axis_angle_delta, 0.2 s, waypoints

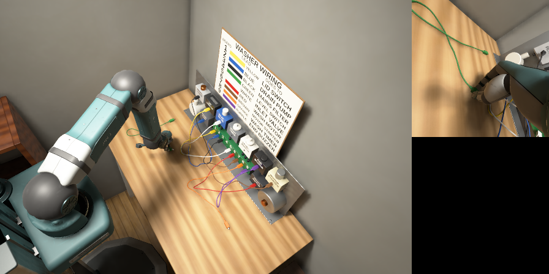R 544 202 19, 11 -14 -98, 82 58 0, 1, tips 15 36 124, 16 58 126, 7 45 65. Base. Camera 110 -425 1134, 44 40 -80, 73 -68 7

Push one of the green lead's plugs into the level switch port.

position: 0.0 0.3 -0.2; rotation: -0.46 -0.46 0.76 24.4; gripper: 0.0; thumb: 0.0 0.7 -0.2; index: 0.1 -0.6 -0.2; middle: -0.1 -0.1 0.1
base: 0.0 0.0 0.0
